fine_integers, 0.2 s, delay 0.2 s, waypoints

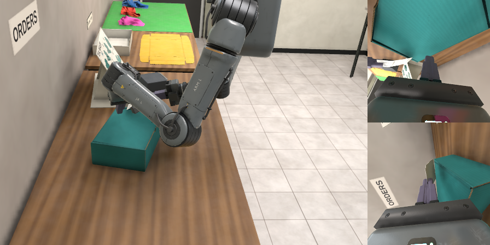R 326 -142 164, 96 6 -26, -26 -2 -97, 0. L 420 11 175, 27 -45 -85, 86 51 0, 0. Base. Camera 79 1286 863, 7 -87 -49, -99 -10 5
32648,-14241,16365,-14362,13426,-10340,25,42040,1104,17508,13006,22897,-3671,0,0,0,0

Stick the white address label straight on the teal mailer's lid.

33676,-4885,14882,-13772,14319,-11037,0,42055,1102,17501,12981,22956,-3706,0,36,-7,-3
